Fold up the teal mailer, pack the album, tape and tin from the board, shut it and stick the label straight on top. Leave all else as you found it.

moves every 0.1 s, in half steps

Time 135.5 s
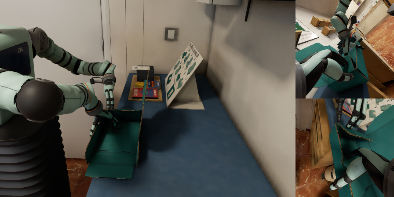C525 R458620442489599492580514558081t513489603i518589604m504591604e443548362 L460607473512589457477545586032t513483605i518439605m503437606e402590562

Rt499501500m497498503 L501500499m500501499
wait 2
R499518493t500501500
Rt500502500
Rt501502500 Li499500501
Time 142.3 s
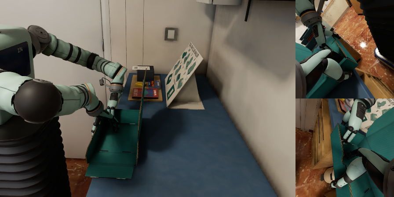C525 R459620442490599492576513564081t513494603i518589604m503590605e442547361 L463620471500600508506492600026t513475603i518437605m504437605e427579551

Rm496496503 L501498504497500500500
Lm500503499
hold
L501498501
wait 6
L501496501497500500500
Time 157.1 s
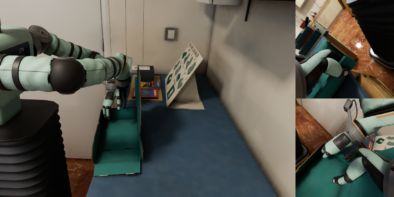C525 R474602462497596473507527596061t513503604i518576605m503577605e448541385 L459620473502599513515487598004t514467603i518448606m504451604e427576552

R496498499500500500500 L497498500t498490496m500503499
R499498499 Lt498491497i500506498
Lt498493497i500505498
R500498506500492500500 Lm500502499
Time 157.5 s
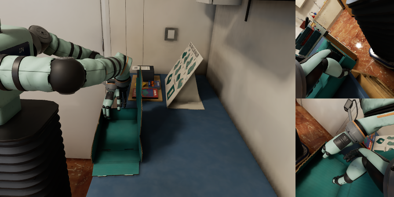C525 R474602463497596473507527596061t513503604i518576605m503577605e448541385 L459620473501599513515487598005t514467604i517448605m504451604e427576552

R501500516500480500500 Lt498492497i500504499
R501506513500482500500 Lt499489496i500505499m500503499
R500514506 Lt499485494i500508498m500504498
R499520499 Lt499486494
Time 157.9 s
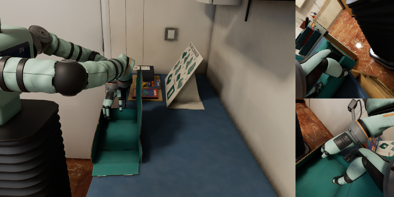C525 R474605465500596473497527596061t513503604i518576605m503577605e448544389 L459620473501599513515487598005t514467603i517448605m504451604e427576552

R497520494 Lt499488495
R497522492 Lt498490496i500507498
R499530490
R499532490i500502501 Lm500503499
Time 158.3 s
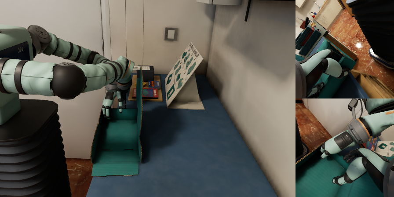C525 R474606465500597476498524597059t513503604i518574604m503574605e448546388 L458620473502599513515487598005t513467603i517448605m503451604e427576552

R499532490m501502501 Li500506498
Ri500504501m501503501 Lt499490496
Rm501504501
Ri500505501 Lt499491497i500505499
Ri500506501m501505501 Lt500496499i500502500m500501500
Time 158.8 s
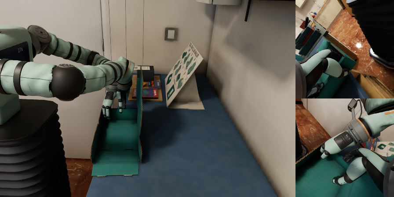C525 R474606465500597478498522597059t513503604i518574605m503574605e448547387 L458620473502599513514487598005t513467603i517448605m503451604e427576552

Lt500501500i500499500m500499500
R499532490i500507500m501506501
Ri500507500 L500500500500500500500t500501500i500498500m500498500
Lt500502500i500498500m500497500
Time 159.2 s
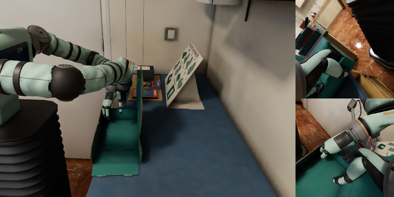C525 R474605465500598478498522598060t513503604i518575605m503576605e448547387 L458620473502599513515487598008t513469604i517447606m503449604e427577552

Ri500507500m501505501 Lt500504500i500496500m500496500
Rm501505501 Lt500512501i500492500m500490501
Ri500507500 Lm500492501
Li500496500
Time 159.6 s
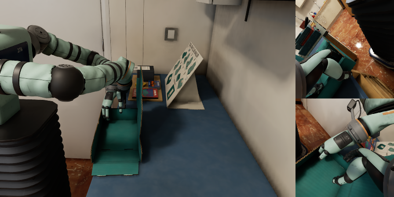C525 R474605465500598478498522598061t513503604i518576606m504577605e448547387 L458620473502599513515487598025t513478604i517440606m503441605e427577552

Lt500504500m500498500
Ri500507499
Lt500502500
hold
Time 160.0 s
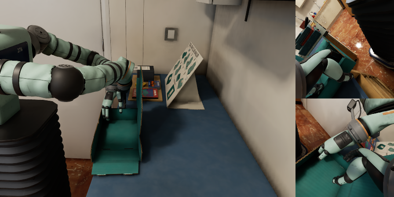C525 R474605465500598478498522598062t513503604i518576606m504577605e448547387 L458620473502599513515487598031t513482605i517439606m503439605e427577552

hold
L503480503494492500500
L504454504486482500500
Ri499506498 L504442507482476501500
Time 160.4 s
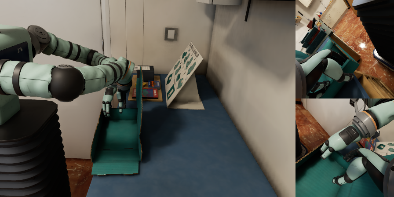C525 R474605465500598478498522598062t513503604i518577606m504577605e448547387 L458613473501600506506494600031t512483605i517439606m503439605e426575555

Rm501503500 L504440507482476501500
Rm501503501 L506460514490482501500
Ri499507500 L504488524504492501500
L504506521510498501500
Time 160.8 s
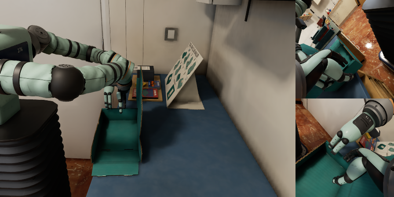C525 R474606465500598478498522597061t513503604i518576604m504576604e448547387 L459607477500600503495497600031t512483605i517439606m503439605e423571560

L503512508
L501516501
Ri499507500 L501522501m500500501e492520497
Rm501503502 L501524504
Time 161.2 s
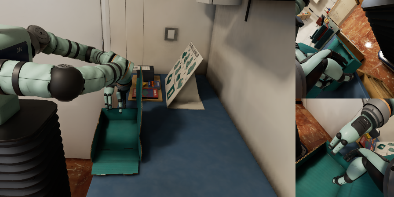C525 R474605465500598478498522598063t513503604i518578605m503578605e448547387 L459609477500600503495497600030t512483605i517438606m503441602e423572560

Rm501502502 Li501500500
Rm501501502 Lm501497505
Ri499505500m501500502 Lm501496505
Lm501495506
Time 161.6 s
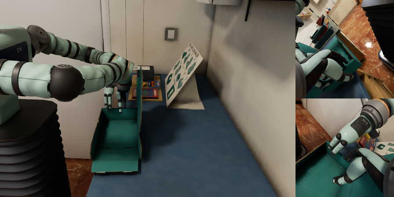C525 R474605465500598478498522598063t513503604i517578606m503579605e448547387 L459609477501600503495497600030t512483605i518439605m504442602e422573560

Ri500504500m501499502 L501518507m500494506
Li499500500m500492507
Ri500503499m502498502 Lm500491507
Rm502497502 L503516506m500490507
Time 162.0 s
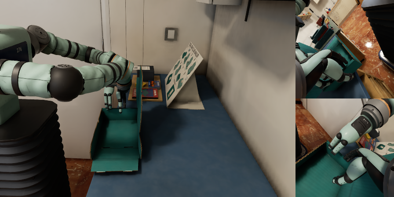C525 R474605465500598479498521598062t513503604i517577605m503578605e448547387 L459608477501600503495497600030t512483605i517438605m504441604e422573560

Ri500503499 L504506501m500489507
R501532493487498501500i500504500 L506494500
L506490506m500491503
R499532490 L503484508m500503498
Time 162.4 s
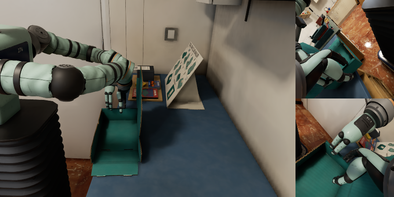C525 R474606465500598478497522598059t513503604i518574605m504575605e448547387 L460606478500600504495496600035t512483605i517438605m504431610e423571560

Ri499507500 L501494507m500506496
L501504504m500506496
Ri499508499m501502501 L500510500
Rm501502501 L501514499m500501499
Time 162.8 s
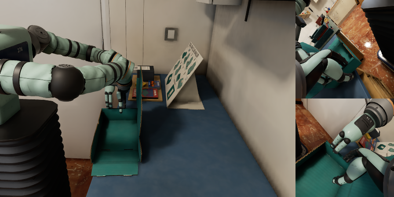C525 R474605465500598478497522598060t513503604i518575605m504575605e448547387 L460607478500600504495496600031t513483605i517439605m504438605e423571560

Rm501502501 L501516499
Ri499508499m501502501 L501522499
L503526500i501498501
Rm501502502 L501530501i501496501
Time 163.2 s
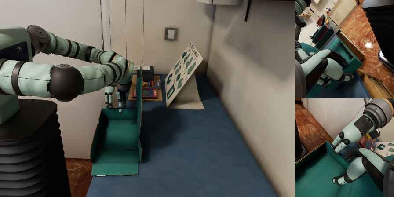C525 R474606465500598478498522598062t513503604i517577605m503577605e448547387 L460608477500600503495497600028t513483605i517443604m504441604e423572560

Ri500507500 L503530503m500497502
Rm502501502 L501530504i501493502m500496502
Li501491503m499494503
Li501490503m499493503
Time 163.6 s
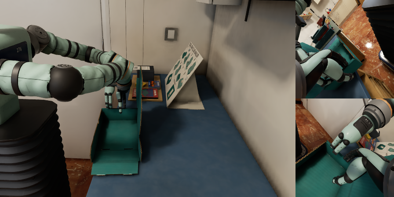C525 R474605465500598478498522598062t513503604i517577606m503577605e448547387 L460608477500600502495498600027t513483605i517444603m504442603e422572560

Li501489504m499492504
R501534493 L501534504i501488504
R501536493m502500501 L501536504i502487504m500491504
L503538506i502486503m500490503
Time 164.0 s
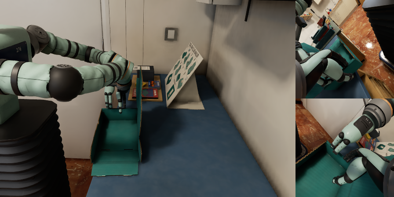C525 R474605465500598478498522598061t513503604i517576606m503577605e448547387 L459608477500600502495498600027t513483605i517444605m503442605e422572560

Ri501507499 Li502485503m500490503
Li502484502m499489503
Li502482502
R503536494 Lm499489503
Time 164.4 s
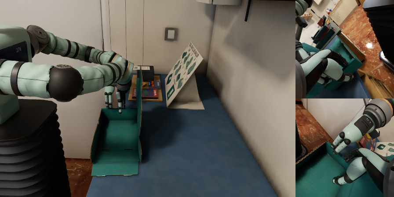C525 R474606465500598478498522598060t513503604i517576605m505575606e448547387 L460608477500600501495499600029t513483605i517443605m504440605e422572560

R503526494t500504500i502499500m500498500 L503530503t500502500i503479502m499487503
R503488494t500510500i501491500m499492499 L503494503t500507500i503472500m499481502
R500456486t500513500i501487500m499488499 L501460501t500513500i503465497m499474500
R490458453500498500500t499511500i500487500m499489499 L500458497t500513500i500484497m500484498
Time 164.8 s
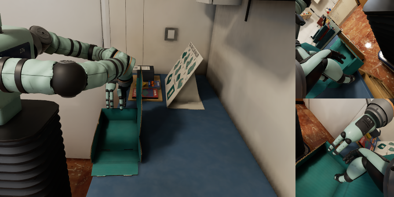C525 R475601463500597475497525597041t513512604i518567605m504566605e448544386 L461603478499600504495496600063t512491605i520413604m503419606e424569561

R473484419511498500500t500506500i500497500m500499500 L492478494i498504500m501499499
R468500402514498500500t501518497i500490499m500495499 Li498512502m501506500
R472506401514498500500t500501500i500498500m500498500e468516394 L499496487500498500500m500507500
R476510405516498501500t500510498i500491499m500494499e459518400 L521504459497494500500i499505500
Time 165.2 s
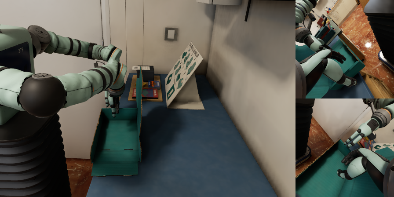C525 R469601443501599486496514599025t513523604i518559605m504561605e443545363 L461602476500600504494496600063t512498605i518422606m503422606e425567560

R477512409514498503500t499493501i500502501m500500501 L540508426497490500500
R473516408513500504500 L545508410497488500500i500501500
R469520412511500503500 L541516414496488499500
R466530426508500500500i500502500 L525540438497492497500e518542442
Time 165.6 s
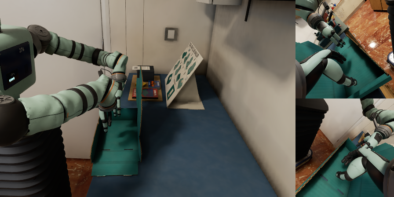C525 R464605424500600496495504600031t512518604i518561606m504562605e432549343 L470605458499600502486498599061t512498605i518424605m503423605e435571546

R468540448507500501500 L511564466497496497500e497554460
R476548473 L504576487e483554477
R484548493 L501576499
R490530501 L500554503
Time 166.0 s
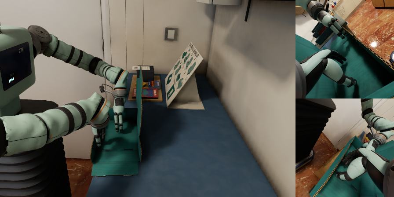C525 R459615419500600498495502600032t512517604i518562605m504562606e425555336 L471621455499600501485499599061t512498605i518424605m503423605e433581540

R493508501 L497526503
R489498500 L496510501
R484498501500504500500 Lm500500501
R483500506500508500500
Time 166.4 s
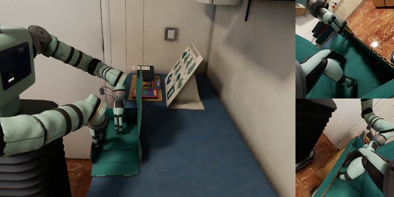C525 R457615419500600498497502600032t512517604i517561605m504562606e424555336 L471622455500600500485500599061t512498605i518424605m503424605e431583540

R482500507499510501500 Lm501500501
R480500508499512501500
R484492507500510500500 Lt501499500m500499501
R506466503500506500500i501502500 Li499499500
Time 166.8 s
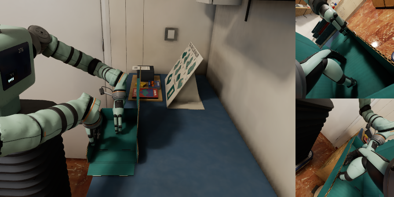C525 R454614420499600498505502600031t512517604i517561605m504562606e423554335 L471622454500600499485501599062t512499605i518424606m505424605e431583540

R528444492 L500510503
R545452466503502500500 L500512503m498499501
R554470443504504499500 L500516503
R555486428504506499500 L501520501i499499499
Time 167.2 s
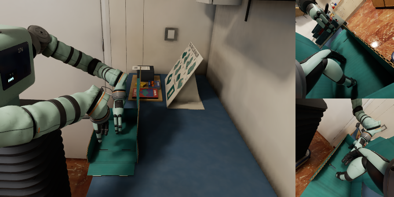C525 R464605411500600500508500600032t512517604i518562605m504562606e421549332 L471622455500600499485501599062t512498604i518424605m504424605e431583539

R557494421504506501500 L501522501
R555496419504506501500 L501522504t502498500m498498502
R551496429504506499500
R530498459 Lt502497500i500499500m497497502
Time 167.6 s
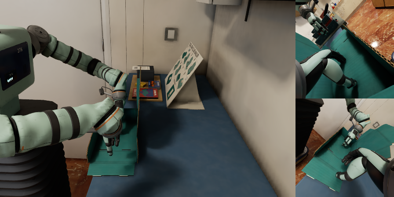C525 R475604395500600504512496599032t512517604i518562605m504562606e417550329 L471622454500600499486501599063t512500604i517423605m504425604e432583539

R511498489 Lt502496500
Lt502496501
Lt502496501i501501501m497496503
Lt503496501
L501522504t503495501m496496503
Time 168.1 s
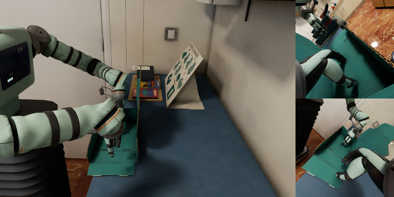C525 R475604395500600503512497599032t512517604i518562605m504562606e417550329 L471622454501600499486501599063t512499604i518423605m504425605e432583539

R504500501
R506502503
Lm496495502
Lt503494500
R501498501
Lm496494502
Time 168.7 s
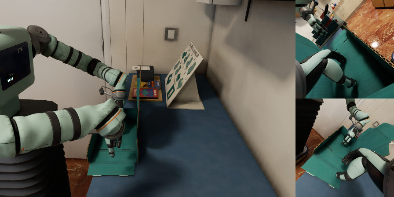C525 R475605395500600503512497599032t512517604i518562605m504562606e417550329 L471622454501600499486501599062t512499604i518423606m504424605e431584539

R530500501e523498517 Lt504494501
R575502501500496500500
R605506503500492500500 Lt504494501m496494502
R610510506500492500500 Li499501500
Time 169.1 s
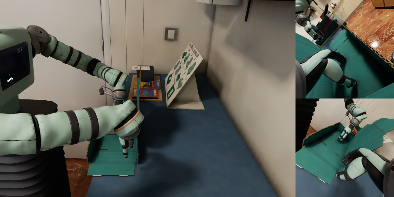C525 R489605395499600504509497600032t512517604i518562605m504562606e427553338 L471622454501600499486501599062t512499604i518423606m504424605e431583539

R582524514499494499500 Li499501499
R538544524 Lt505493500
R501548521 Lt504493501
R477536514499502499500 Li500499500
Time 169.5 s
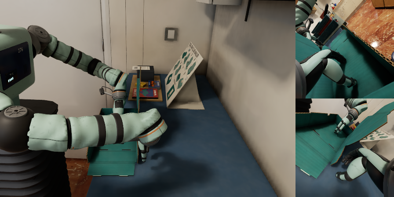C525 R499613399499600503506497600032t512517604i518562605m504562606e434559349 L471622455501600499486501599062t513498604i517424605m503423605e432583539

R456518507501508499500
R438506503504514499500e455492441
R431498513507518499500
R432496531506520497500i500499500
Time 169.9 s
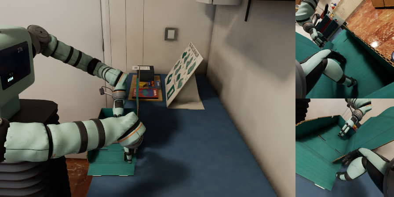C525 R486616401501600505516495599032t512517604i518562605m504562606e425558338 L471622455501600499486501599062t513498605i517423605m503423605e431583539

R443498551503522492500 Lt504493500
R460500565499524484500
R479498572494526480500
R499500575493526479500
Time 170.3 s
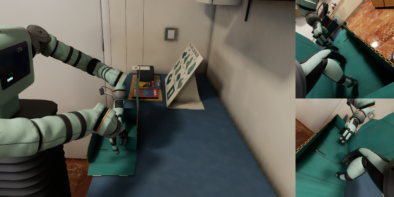C525 R477615414513599503533493594031t512517604i518561605m504561605e424554335 L471622455501600499486501599062t513498604i517423605m503423605e431583539

R516500564494524480500 Lm496494503
R525500548494520483500
R523488525489512492500
R507468501484502504500
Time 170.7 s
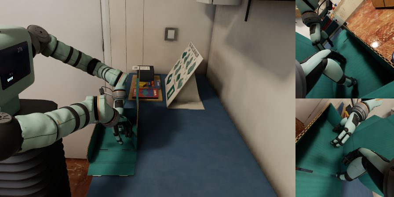C525 R481615425524597494545494589031t512517604i518561605m504561605e429557342 L471622455501600499486502599061t513497604i517423605m503423606e431583539

R487454482482494516500m500501499 Lm497495502
R469446469482488521500
R448460456492486520500 Lt503494501
R425482445507486516500
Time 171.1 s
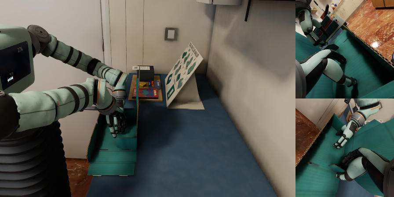C525 R474605419513598485538509592032t512517604i518561605m504562605e429545339 L471622455501600498486502599061t513497604i517423605m503423606e431583539

R412498438516488513500m500500501 Lt503495501
R411504436520488511500
R412506438520486511500 Lt502495500
R411506439518486510500m500499500 Lm497494501
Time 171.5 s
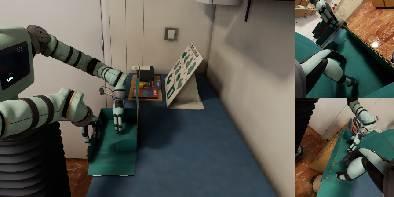C525 R454605406506600500529498596032t512517604i518561605m504562605e410542324 L471622455501600499486501599061t513497605i517423605m503424606e431583539

R429522452516490510500 Lt502495500
R459544473510494507500 Lm498494501
R496552490504496504500
R524542499500496503500
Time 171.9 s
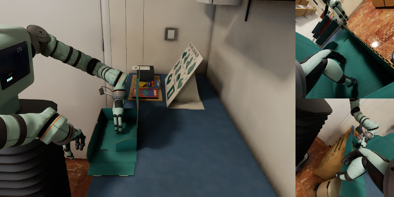C525 R443613400502600508524492597032t512517604i518561605m504561605e400544319 L471622455501600499485501599061t513497604i517423605m503423605e431583539

R545522503500496503500
R561504504500494500500 Lt502496501m498495502
R568494517500492500500
R568494534500490500500
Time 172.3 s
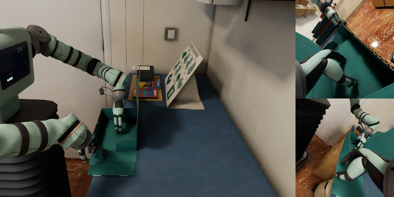C525 R455616402501600508519492598031t512517604i518561605m504561605e408549323 L471622454501600499485501599061t513498605i517423605m503424605e431583539

R554494551497490500500m499501500e564514541
R537494565497488500500e562508545 Lm498494502
R516496572497488500500
R494498571496488499500 Lt501495500
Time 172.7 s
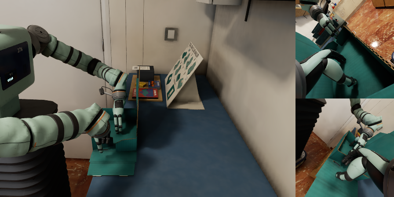C525 R463615415499600507510493599031t512517604i518560605m503561605e421552333 L471622454501600499485501599061t514498605i517423605m504424605e431583539

R482502558496488499500i500501500
R477500540497490500500
R489482517490496501500 Lm498494502
R506454494477502500500i500501500 Lt500496500
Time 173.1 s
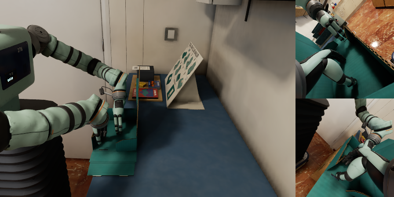C525 R459614423499600502503498600032t512517604i518561605m503562605e427552338 L471622455501600499485501599061t513497605i517423605m504423605e431583539

R507448473480510500500i500501500
R496462453499518499500
R482482445516520496500
R473502445525520494500
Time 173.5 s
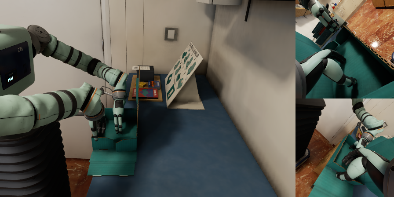C525 R458606415501600499515501599032t512517604i518562605m503562605e421544332 L471622455501600499485501599061t513497604i517423605m504423605e431583539

R470514448531520494500
R472516452533520493500 Lt500497501
R473518456533518493500
R473522459531518492500 Lt499497501
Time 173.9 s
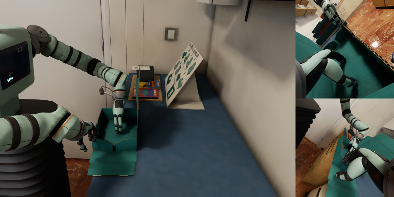C525 R452609405508597522528477593032t512517604i518562605m503562605e402546320 L471622454501600499485501599061t513498605i517423605m503424605e431583539

R473526462530520490500 Lt499497500
R475530466531522489500
R476536470530522487500 Lm498494502
R477540472528522486500
